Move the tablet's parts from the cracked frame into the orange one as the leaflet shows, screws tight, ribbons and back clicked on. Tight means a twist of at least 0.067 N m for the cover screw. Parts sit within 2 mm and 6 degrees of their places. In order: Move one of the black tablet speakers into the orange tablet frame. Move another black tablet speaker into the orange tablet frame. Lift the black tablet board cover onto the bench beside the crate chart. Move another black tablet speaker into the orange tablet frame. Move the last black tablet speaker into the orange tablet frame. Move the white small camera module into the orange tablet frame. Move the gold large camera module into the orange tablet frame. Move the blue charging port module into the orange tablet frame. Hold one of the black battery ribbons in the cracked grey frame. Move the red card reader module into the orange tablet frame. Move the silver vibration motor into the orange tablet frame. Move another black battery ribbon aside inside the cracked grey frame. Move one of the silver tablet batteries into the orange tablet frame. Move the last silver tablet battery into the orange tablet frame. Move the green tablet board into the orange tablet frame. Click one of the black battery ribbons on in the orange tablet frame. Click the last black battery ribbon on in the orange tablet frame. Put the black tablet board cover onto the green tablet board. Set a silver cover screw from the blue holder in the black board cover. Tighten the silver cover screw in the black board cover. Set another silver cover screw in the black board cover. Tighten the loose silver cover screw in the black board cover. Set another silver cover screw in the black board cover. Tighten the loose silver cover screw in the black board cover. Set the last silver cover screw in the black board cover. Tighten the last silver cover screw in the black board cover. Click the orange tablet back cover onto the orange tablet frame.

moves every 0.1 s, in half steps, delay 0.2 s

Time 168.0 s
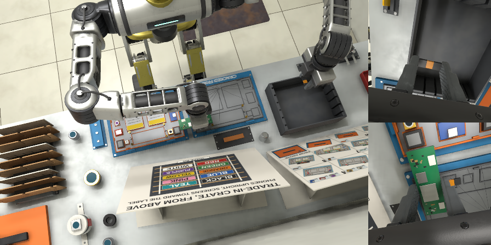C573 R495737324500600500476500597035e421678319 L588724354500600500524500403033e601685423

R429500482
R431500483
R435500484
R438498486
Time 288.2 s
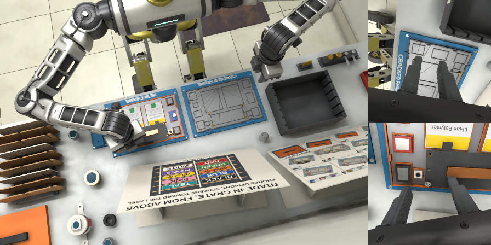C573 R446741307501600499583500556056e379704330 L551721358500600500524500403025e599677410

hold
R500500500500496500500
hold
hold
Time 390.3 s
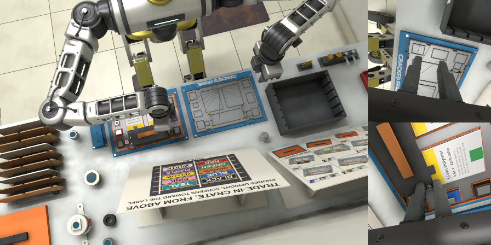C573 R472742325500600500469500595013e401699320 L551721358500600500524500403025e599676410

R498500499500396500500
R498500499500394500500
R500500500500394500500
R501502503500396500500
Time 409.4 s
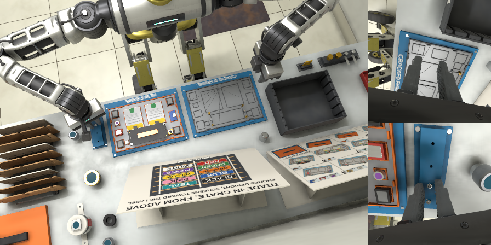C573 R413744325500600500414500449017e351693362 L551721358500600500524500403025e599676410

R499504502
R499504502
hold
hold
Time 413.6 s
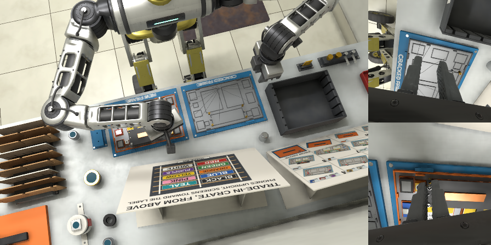C573 R474740315500600500414500449008e403697319 L551721358500600500524500403025e599676410

R500502500
hold
R503502499
R503502499
hold
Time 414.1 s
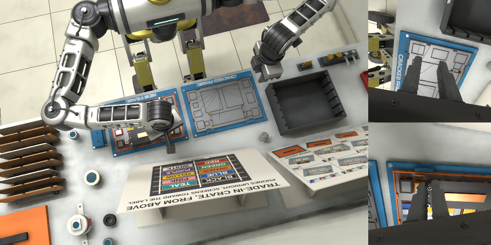C573 R475740315500600500414500449008e404697319 L551721358500600500524500403025e599676410

R500502500
hold
hold
hold
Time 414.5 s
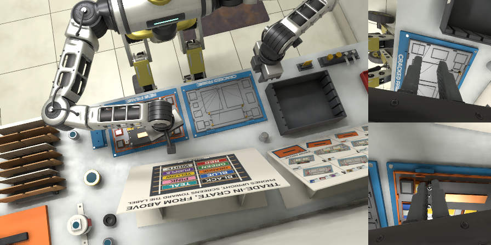C573 R475741315500600500414500449008e404698319 L551721358500600500524500403025e599676410

hold
hold
R499500497
hold
hold
hold
R500502500
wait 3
R498502499
R498504499
hold
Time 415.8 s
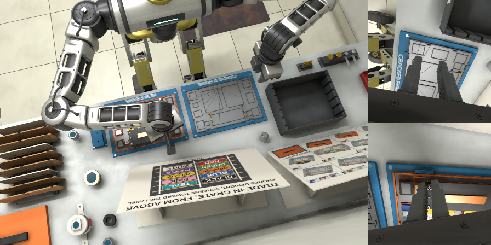C573 R475741314500600500414500449008e403698319 L551721358500600500524500403025e599676410

R500500500
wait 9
R499500502
hold
hold
R500502500
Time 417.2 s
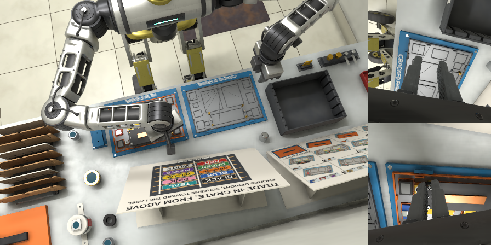C573 R474741314500600500414500449008e403698319 L551721358500600500524500403025e599676410

hold
R500502500
hold
R500502500
hold
R500502500
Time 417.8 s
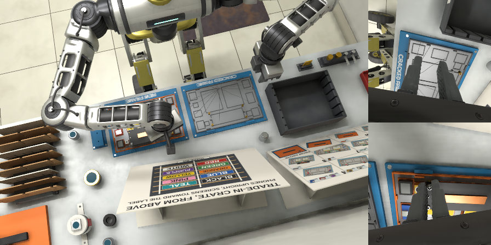C573 R474741314500600500414500449008e403698319 L551721358500600500524500403025e599676410

R500502500
R500502500
R500502500
R500502500
R500502500
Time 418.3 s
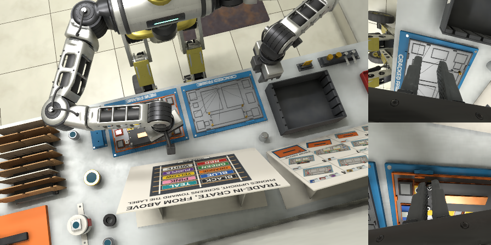C573 R475742314500600500414500449008e403698319 L551721358500600500524500403025e599676410

hold
hold
R498502499
hold
R500500500
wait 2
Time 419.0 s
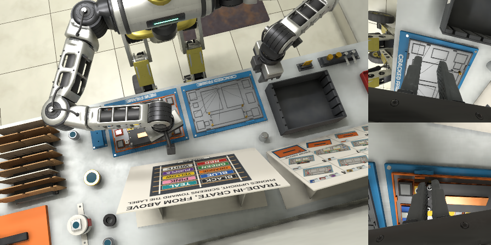C573 R475742314500600500414500449008e403698319 L551721358500600500524500403025e599676410

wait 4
R498500499500526500500
R498502499500564500500
R498502499500586500500
R498504499500592500500
R498504499502594501500
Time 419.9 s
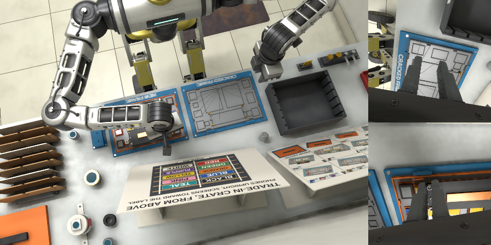C573 R475742314500600500401500485008e403699319 L551721358500600500524500403025e599676410

R498502499502594501500
R498502499499594502500
R498502499499594502500
R498502499500592500500
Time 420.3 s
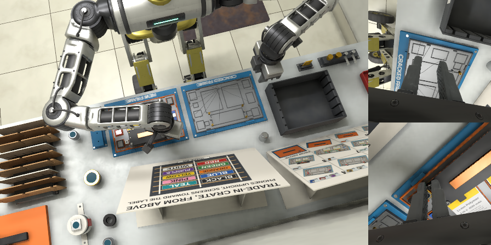C573 R475742314500600501410500544008e404700319 L551721358500600500524500403025e599676410

R498502499500592500500
R498502499500592500500
R498504499499594502500
R498502499499594502500
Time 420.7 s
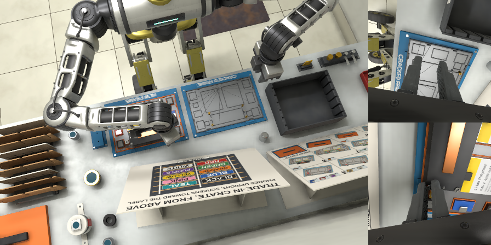C573 R475742314500600500459500591008e404701319 L551721358500600500524500403025e599676410

R498502499500592500500
R498502499500592500500
R498502499500594500500
R498502499500594500500
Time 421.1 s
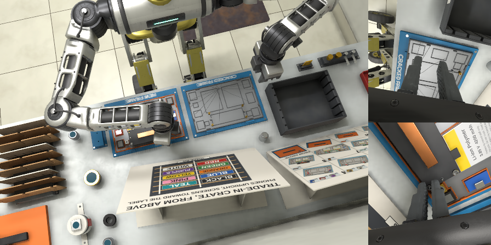C573 R474742314501600500526500597008e404702319 L551721358500600500524500403025e599676410

R498502499500592500500
R498502499502592501500
R498502499501592503500
R498502499499594502500
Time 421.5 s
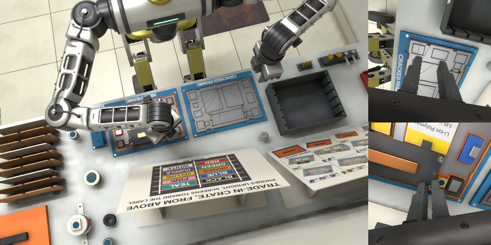C573 R474742314501600500581499558008e404703320 L551721358500600500524500403025e599676410

R498502499499594502500
R498502499500592500500
R498502499500592500500
R498502499500594500500
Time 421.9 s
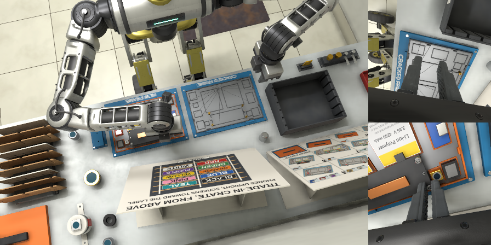C573 R474742315500600500600500493008e404704320 L551721358500600500524500403025e599676410

R498502499499594502500
R498502499499592502500
R498502499500590500500
R498502499500566500500
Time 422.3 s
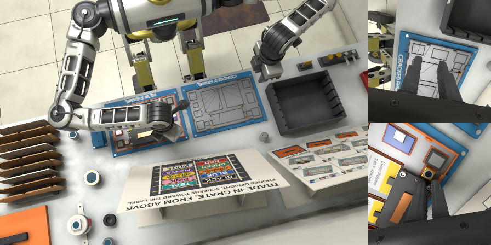C573 R475742315500600499566499425008e405706320 L551721358500600500524500403025e599676410

hold
R498502499502506501500
hold
R500500500500500500506
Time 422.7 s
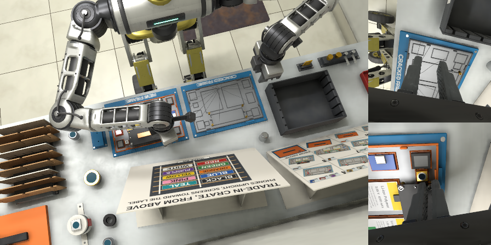C573 R475742315500600499542499409008e405706320 L551721358500600500524500403025e599676410

hold
R500500500499496502500e499488497
R500500500499468502500e492460494
R501498498500428500500e489454495
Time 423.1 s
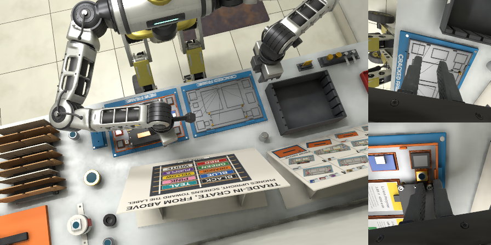C573 R474742314500600500541500409014e405706320 L551721358500600500524500403025e599676410

R500498500501402498500
R500500500500396500500
R500502500500396500500
R500500500500396500500
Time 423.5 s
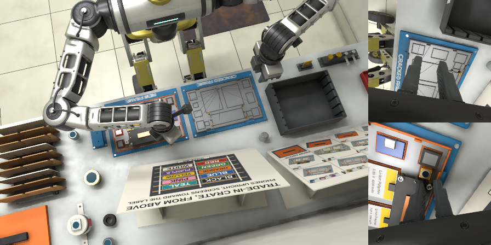C573 R474742314500600500587500452014e403699319 L551721358500600500524500403025e599676410

R500500500500396500500
R500500500500396500500
R500500500500396500500
R500498500500396500500
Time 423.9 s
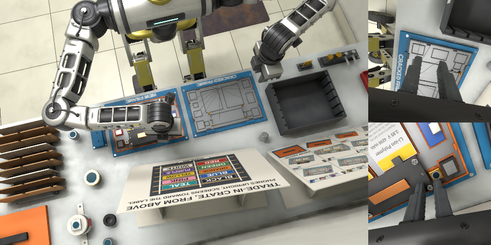C573 R474742314500600500599500517014e403699319 L551721358500600500524500403025e599676410

R500498500500396500500
R500500500500396500500
R500500500500396500500
R500500500500396500500
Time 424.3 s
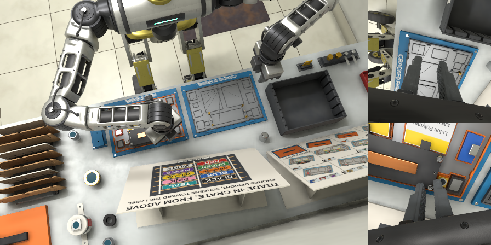C573 R474742314500600500559500581014e403698319 L551721358500600500524500403025e599676410

R500500500500396500500
R500500500500396500500
R500500500500396500500
R499500502500396500500
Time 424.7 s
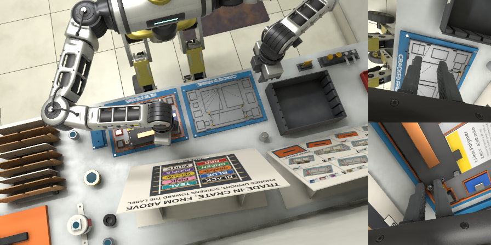C573 R474742314500600500486500599014e403698319 L551721358500600500524500403025e599676410

R499500502502396501500
R500500500502396501500
R501500498500396500500
R500500500500396500500
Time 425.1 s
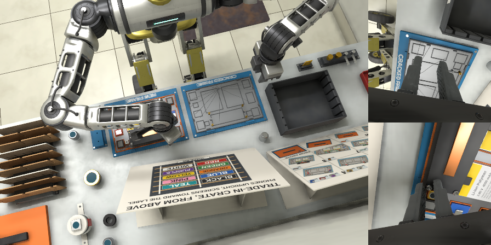C573 R474742314500600500421499561014e403697319 L551721358500600500524500403025e599676410

R500500500500396500500
R500500500500394500500
R501500498500394500500
R501500498500396500500
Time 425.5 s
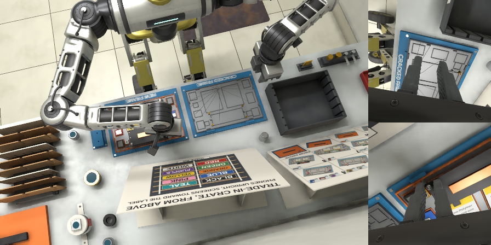C573 R474742314499600500402500479014e403697319 L551721358500600500524500403025e599676410

R500500500500396500500
R500500500500398500500
R500500500500428500500
R500500500500468500500
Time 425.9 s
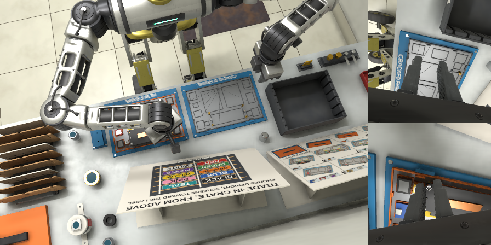C573 R474742314500600500437500422014e403696319 L551721358500600500524500403025e599676410

hold
hold
hold
R500500500500500500486
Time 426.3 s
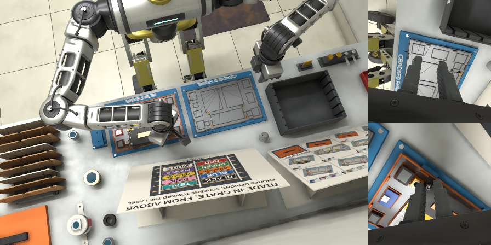C573 R474742314500600500457500410014e403696319 L551721358500600500524500403025e599676410

hold
hold
hold
R501502498500508500500
R500502500500544500500
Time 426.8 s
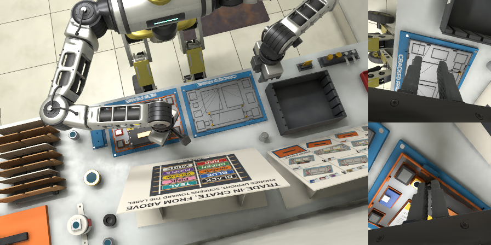C573 R475742315500600500457500410007e403696319 L551721358500600500524500403025e599676410

R500502500500582500500e500496500
R500500500500600500500
R500500500500604500500
R500502500500604500500
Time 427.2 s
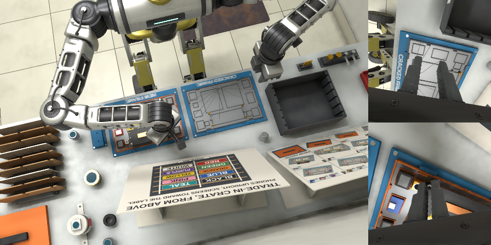C573 R475742315500600500425500434007e403696319 L551721358500600500524500403025e599675410

R500502500500604500500
R500502500500604500500
R498502499500604500500
R498502499500604500500
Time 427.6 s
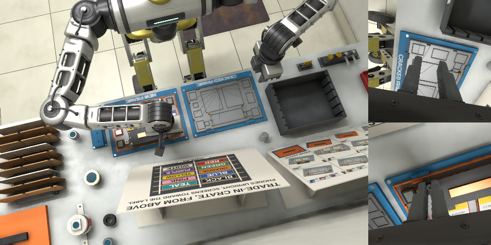C573 R475742315500600500400500505007e403697319 L551721358500600500524500403025e599675410

R498502499500604500500
R498502499500604500500
R500502500500604500500
R498502499500606500500e500496500
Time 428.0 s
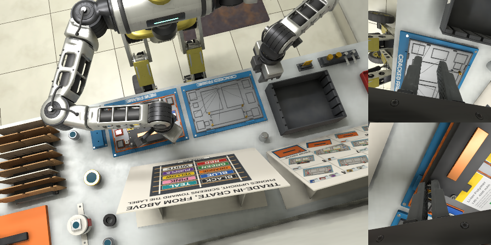C573 R475742314500600500432500573007e403698319 L551721358500600500524500403025e599675410

R498502499500606500500
R498502499502604501500
R498502499502604501500
R500502500499604502500
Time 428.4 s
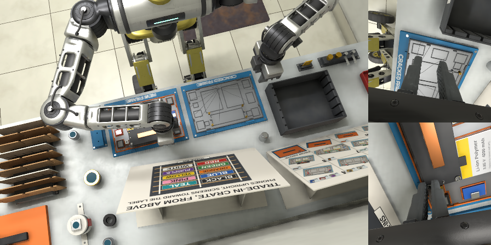C573 R475742314501600500503500600007e403697319 L551721358500600500524500403025e599675410

R500502500499604502500
R500502500500604500500
R498502499500604500500
R498502499500604500500
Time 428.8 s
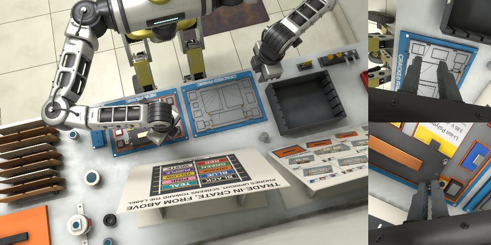C573 R475742314500600500572500570007e403698319 L551721358500600500524500403025e599675410

R498502499500604500500
R500502500500604500500
R500502500500604500500
R500502500500604500500
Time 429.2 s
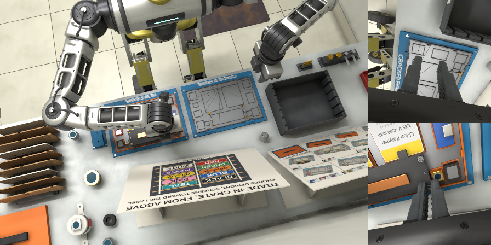C573 R474742314501600500600499500007e403699319 L551721358500600500524500403025e599675410

R500502500500604500500e498498499
R500502500500604500500
R500502500500598500500
R500502500500562500500
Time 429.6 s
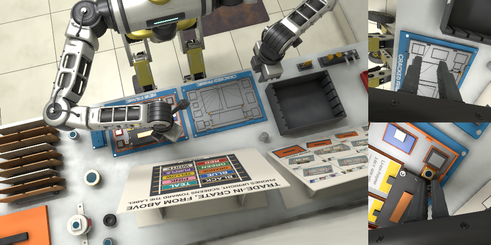C573 R474742314500600499565499424007e403700319 L551721358500600500524500403025e599676410

hold
R500502500500504500500
hold
hold
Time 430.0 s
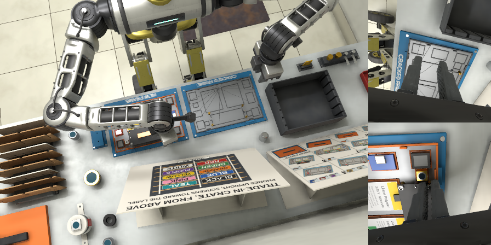C573 R474742314500600499541499409007e404700319 L551721358500600500524500403025e599676410

R500502500500498500515
R500502500500498500506
hold
hold
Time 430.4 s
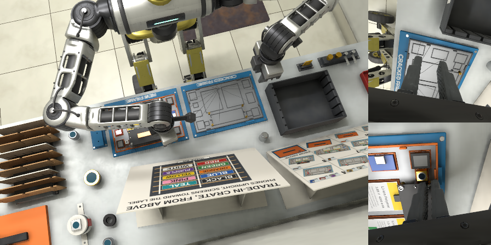C573 R475742314500600499541499409022e404700319 L551721358500600500524500403025e599676410

R500500500500492500500
R500498500500456500500
R500498500500418500500
R500500500500400500500
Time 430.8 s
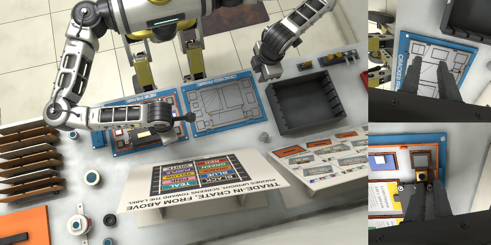C573 R474742315500600499547499412013e403700319 L551721358500600500524500403025e599676410

R500500500500396500500
R500500500500396500500
R500500500500396500500
R500500500500396500500
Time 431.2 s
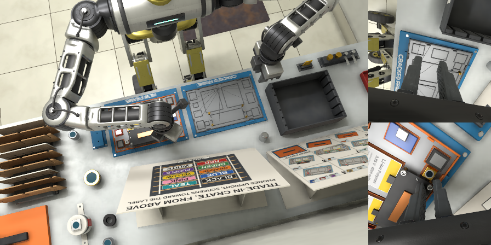C573 R474742315500600500594500465013e403699319 L551721358500600500524500403025e599676410

R500500500500394500500
R500500500500394500500
R500500500500396500500
R502500501500396500500
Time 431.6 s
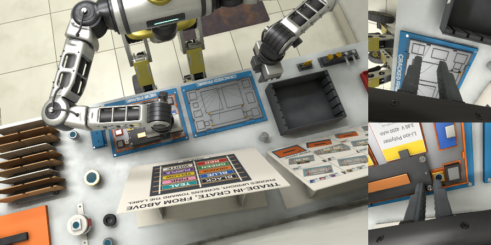C573 R474742314500600500587500550013e403699319 L551721358500600500524500403025e599676410

R502500501500396500500
R500500500500396500500
R500500500500396500500
R500500500500394500500
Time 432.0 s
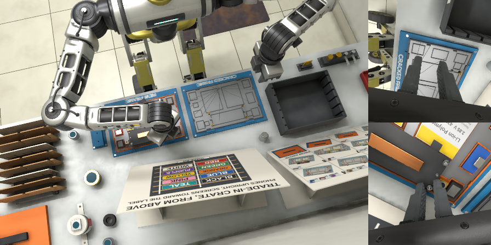C573 R475742315500600500537500593013e403698319 L551721358500600500524500403025e599676410

R500500500500394500500
R500500500500396500500
R500500500500396500500
R500500500500396500500
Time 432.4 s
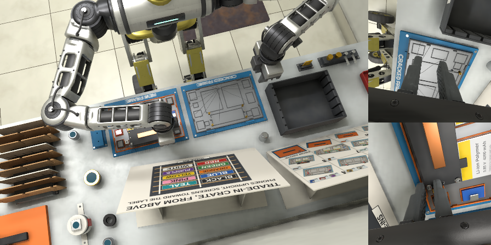C573 R474742314500600500461500592013e403698319 L551721358500600500524500403025e599676410

R500500500500396500500
R500500500500396500500
R500500500500396500500
R500500500500394500500
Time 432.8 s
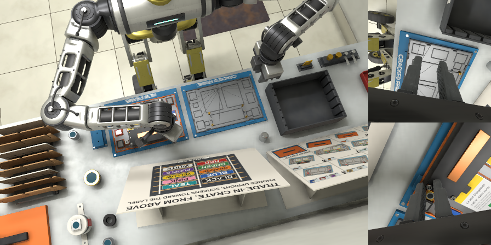C573 R475742314500600500408500539013e403697319 L551721358500600500524500403025e599676410

R500500500500394500500
R500500500500396500500
R500500500500396500500
R500500500500396500500
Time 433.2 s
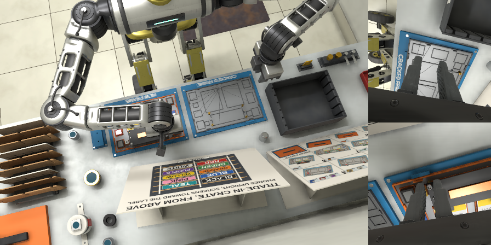C573 R475742315500600500407500463013e403697319 L551721358500600500524500403025e599676410

R500500500500402500500
R500500500500438500500
hold
hold
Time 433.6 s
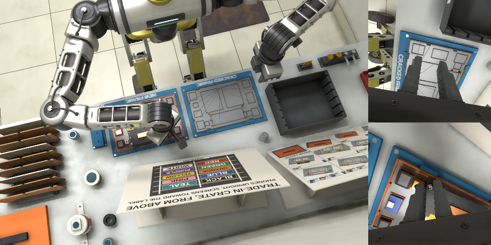C573 R475742315500600500455500411013e403697319 L551721358500600500524500403025e599676410

R500500500500500500500
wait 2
R500500500500500500487
Re500492500
hold
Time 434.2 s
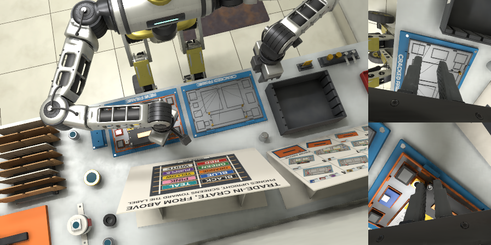C573 R475742315500600500458500409013e403697319 L551721358500600500524500403025e599676410

R500500500
R500500500500524500500
R500500500500564500500
R500500500500594500500
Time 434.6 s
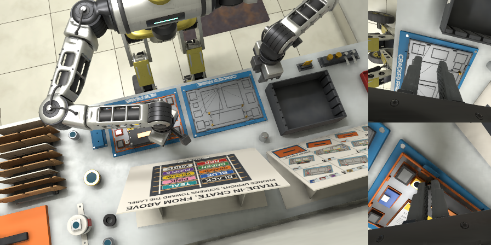C573 R475742315500600500457500410008e403695319 L551721358500600500524500403025e599675410

R500500500500604500500
R500500500500604500500
R500502500500604500500
R498502499500604500500
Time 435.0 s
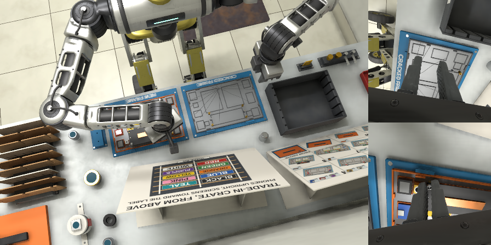C573 R475742314500600500410500457008e403696319 L551721358500600500524500403025e599675410

R498502499500604500500
R498502499500606500500
R498502499500606500500
R498502499500604500500
